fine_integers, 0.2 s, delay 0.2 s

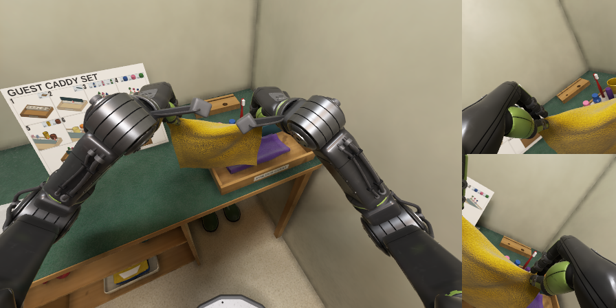R 516 -57 269, 40 20 -89, 88 17 44, 1, tips 14 35 125, 20 51 126, 4 51 127, -13 46 122, -28 49 109. L 491 132 295, 44 -7 -90, -89 -17 -42, 1, tips 16 -38 126, 22 -54 127, 4 -53 126, -13 -47 122, -27 -49 109. Base. Head 0 48. Camera 102 1 600, 67 0 -75, 0 -100 0
51552,-5703,26934,18073,22434,6253,59,1445,3545,12531,2043,5114,12582,369,5094,12653,-1250,4649,12179,-2785,4932,10923,49123,13163,29517,-21611,18497,-5664,77,1615,-3776,12571,2228,-5407,12677,445,-5299,12614,-1253,-4705,12188,-2722,-4870,10946,0,0,0,-7,8393

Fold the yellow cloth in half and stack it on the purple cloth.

51331,-5554,26948,18139,22381,6231,0,1724,5959,11650,1952,3676,12011,407,4231,12232,-1250,4642,12179,-2783,4982,10919,49067,13283,29510,-21625,18488,-5647,0,1721,-6326,11573,1985,-3802,12065,440,-4572,12246,-1251,-4772,12184,-2715,-4866,10946,-9,9,2,-1,8391
